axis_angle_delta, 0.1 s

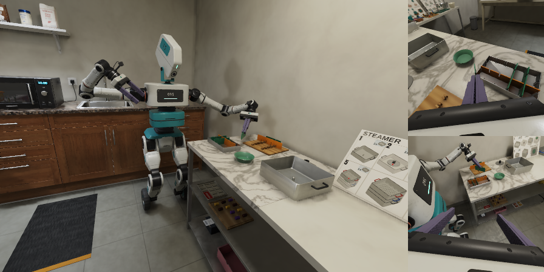R 314 -248 320, 19 73 -66, 89 -41 -20, 128. L 565 400 116, 47 -61 -63, -79 -61 0, 2. Base. Camera 1523 -412 466, -84 44 -31, 45 89 5

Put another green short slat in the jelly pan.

left position: -1.1 -3.0 -0.2; rotation: 0.01 0.00 -1.00 9.5; gripper: 0.0
base: 0.0 0.0 0.0
